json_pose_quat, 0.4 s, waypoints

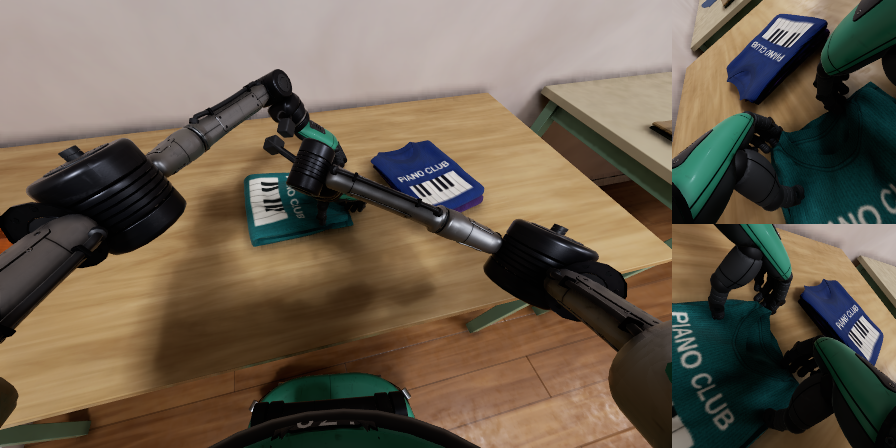R 497 -29 25, -1 12 -99, 72 -69 -9, 59, tips 15 10 125, 21 84 125, 4 84 125, -12 84 121, -28 87 109. L 620 -5 26, -10 8 -99, -14 99 10, 60, tips 15 -9 124, 21 -84 125, 4 -84 125, -13 -84 121, -27 -86 110. Base. Camera 144 -5 462, 59 -5 -81, -7 -100 1
{"right": {"position": [0.497, -0.029, 0.025], "rotation": [0.055, -0.919, -0.391, -0.018], "gripper": 0.059, "thumb": [0.015, 0.010, 0.125], "index": [0.021, 0.084, 0.125], "middle": [0.004, 0.084, 0.125], "ring": [-0.012, 0.084, 0.121], "little": [-0.028, 0.087, 0.109]}, "left": {"position": [0.620, -0.005, 0.026], "rotation": [0.045, 0.071, -0.995, -0.045], "gripper": 0.060, "thumb": [0.015, -0.009, 0.124], "index": [0.021, -0.084, 0.125], "middle": [0.004, -0.084, 0.125], "ring": [-0.013, -0.084, 0.121], "little": [-0.027, -0.086, 0.110]}, "base": [0.000, 0.000, 0.000]}

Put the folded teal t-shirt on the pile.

{"right": {"position": [0.498, -0.030, 0.019], "rotation": [0.058, -0.919, -0.390, -0.019], "middle": [0.005, 0.085, 0.126], "ring": [-0.012, 0.085, 0.121], "little": [-0.027, 0.086, 0.109]}, "left": {"position": [0.620, -0.006, 0.021], "rotation": [0.041, 0.071, -0.996, -0.045]}}
